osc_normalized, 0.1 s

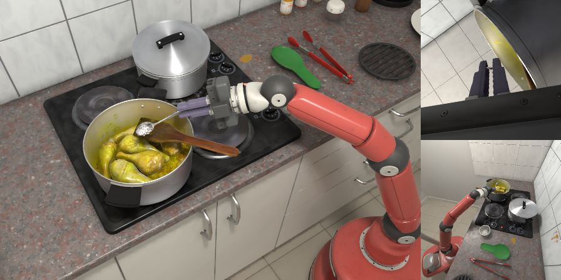R 726 97 1079, 93 23 -28, -33 25 -91, 8. Camera 516 722 1785, 14 -61 -78, -97 -23 0

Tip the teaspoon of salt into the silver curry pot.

[-0.002, 0.000, 0.013, -0.105, -0.046, 0.006, 0.99]
